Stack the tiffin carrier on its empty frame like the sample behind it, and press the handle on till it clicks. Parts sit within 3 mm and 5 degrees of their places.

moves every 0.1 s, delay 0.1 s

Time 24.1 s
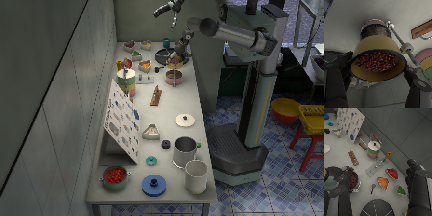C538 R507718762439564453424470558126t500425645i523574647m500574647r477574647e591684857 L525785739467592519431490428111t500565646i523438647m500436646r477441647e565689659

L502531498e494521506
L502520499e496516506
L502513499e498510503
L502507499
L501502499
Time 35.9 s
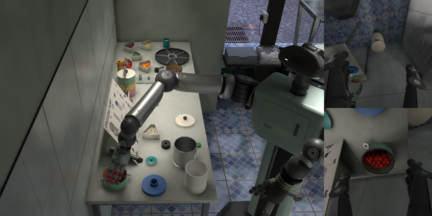C538 R451793510474594521467512406126t500425645i523574647m500574647r477574647e509702552 L592756429461592498480490403126t500576645i523426647m500426646r477426647e686679399

R494509504502518507500
R498503503501509504500
R501500501500503502500
hold
hold
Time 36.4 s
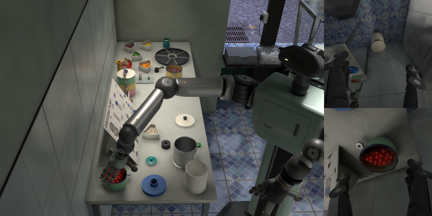C538 R449795511472592527450510414126t500425645i523574647m500574647r477574647e509705547 L592756429461592499480490403126t500576645i523426647m500426646r477426647e686679399

hold
hold
R502498501
R503497501
hold
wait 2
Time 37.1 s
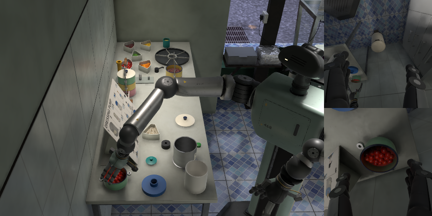C538 R450795511472592527450510414126t500425645i523574647m500574647r477574647e509704547 L592756429461592499480490403126t500576645i523426647m500426646r477426647e686679399

R500509501
R498518502
R498523503
R498522502
R499519502
R500515502
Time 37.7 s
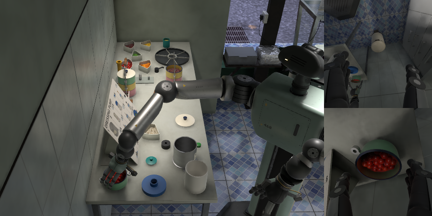C538 R448806512472592528450511414126t500425645i523574647m500574647r477574647e509711545 L592756429461592499480490403126t500576645i523426647m500426646r477426647e686679399

R500511501
R501509501
R501505501
hold
hold
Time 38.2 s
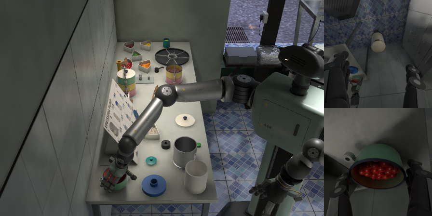C538 R447811512472592527450510414126t500425645i523574647m500574647r477574647e509714544 L592756429461592499480490403126t500576645i523426647m500426646r477426647e686679399

hold
Rt500503500i500497500m500497500r500497500
Rt500507500i500493500m500493500r500493500
Rt500510500i500490500m500490500r500490500
Rt500511500i500490500m500490500r500490500
Ri500490500m500490500r500490500
Rt500497500i500498500m500501500r500498500
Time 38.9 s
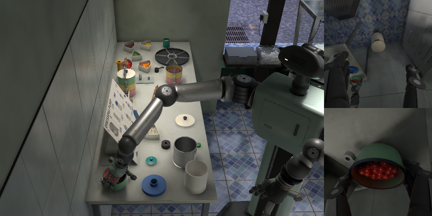C538 R447811512472592527450510414112t500434645i523562647m500564647r477561647e509713545 L592756429461592499480490403126t500576645i523426647m500426646r477426647e686679399

Rt500502502m500498501
Rt500511503i500498501m500495501r500499501
Rt500517504i500495502m500492502r500495502
Rt500515503i500494501r500495501
R502492499t500516502i500490501m500488502r500493501
R504480498m500487501r500492500
R509467496500498499500
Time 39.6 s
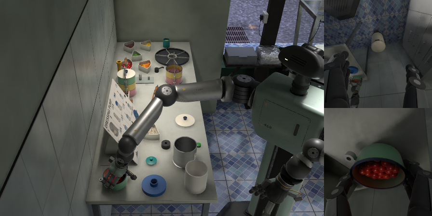C538 R448809512472592527450510414111t500436646i523562647m500564647r477560648e509712545 L592756429461592499480490403126t500576645i523426647m500426646r477426647e686679399

R517457491500495498500e501475506
R523453486500491497500e503467505
R526452485500487496500e504466505
R526458485500483494500e506466506
R525465486499480493500e506471507
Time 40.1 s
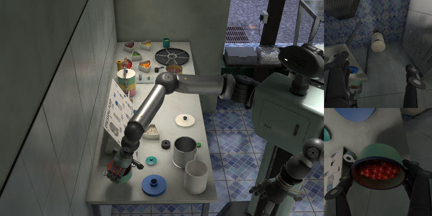C538 R458787506472594522466512407111t500435646i523561647m500564646r477559647e510695551 L592756429461592499480490403126t500576645i523426647m500426646r477426647e687679399

R522471487499477493500e506475508
R520477489499476494500e505481509
R519479489498477495500e504487511
R520480489498477495500e503491511
R520479489498476496500e503492511
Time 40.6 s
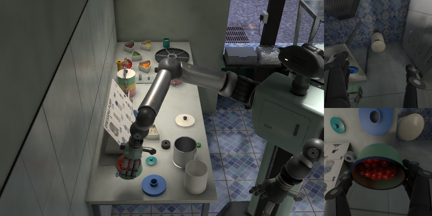C538 R470773498477597507516510402111t500435646i523561647m500564646r477559647e513685559 L592756429461592499480490403126t500576645i523426647m500426646r477426647e686679399

R519479489498475497500e503492511
R519479489497475498500e503493511
R520479488497476498500e503494510
R521480488497476499500e503494508
R521482487497475500500e503495508
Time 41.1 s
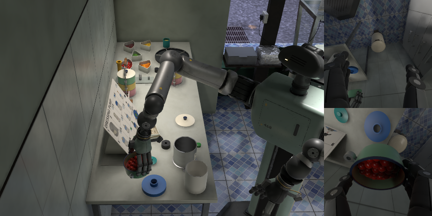C538 R479763492480598493555505417111t500435646i523561647m500564646r477559647e515681566 L592756429461592499480490403126t500576645i523426647m500426646r477426647e686679399

R523484487497476500500e503496507
R525486486497476500500e502497506
R527487484496475501500e502497505
R528490483496476502500e500500504
R530491481495476503500e499504502
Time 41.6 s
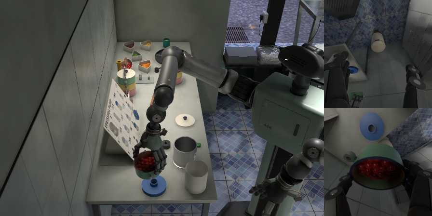C538 R492756483486597479587502451111t500435646i523561647m500564646r477559647e516680571 L592756429461592499480490403126t500576645i523426647m500426646r477426647e686679399

R531494481495477504500e499503500
R533496481495477504500e500500498
R534497480495477505500
R530498482496481504500
R523499487497486503500
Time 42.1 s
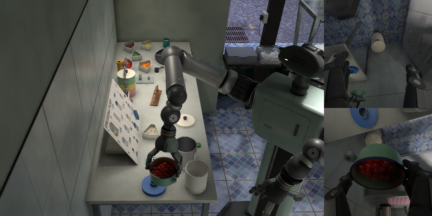C538 R509754472490593465599508493111t500435646i523561647m500564646r477559647e516680571 L592756429461592499480490403126t500576645i523426647m500426646r477426647e686679399

R514499492498491502500
R507498497
hold
hold
hold
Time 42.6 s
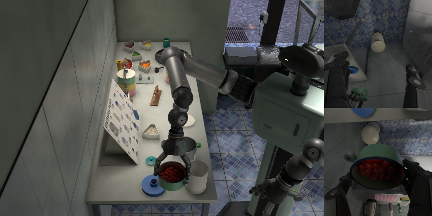C538 R514754469492592462599510503111t500435646i523561647m500564646r477559647e515680570 L592756429461592499480490403126t500576645i523426647m500426646r477426647e686679399

B499499499
B497494495
B493488490
B490482484
Rt500514502m500487502 B486476478
